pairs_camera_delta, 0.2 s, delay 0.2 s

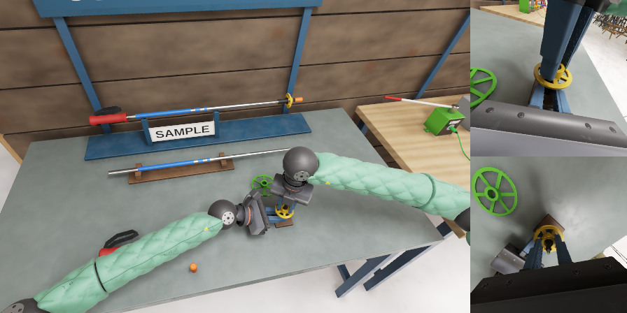R 157 158 819, -4 67 74, 93 30 -22, 25. L 152 192 856, 90 10 42, 22 73 -65, 17. Base. Camera 783, 3 -67 -74

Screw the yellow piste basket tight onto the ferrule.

R: position x=+0 y=-1 z=+1 rotation rx=-1.4 ry=+24.2 rz=+26.6 grip=-25 | L: position x=+0 y=+0 z=+0 rotation rx=+0.4 ry=+0.0 rz=+0.1 grip=-17 | base forward=+0 left=+0 turn_left=+0.0
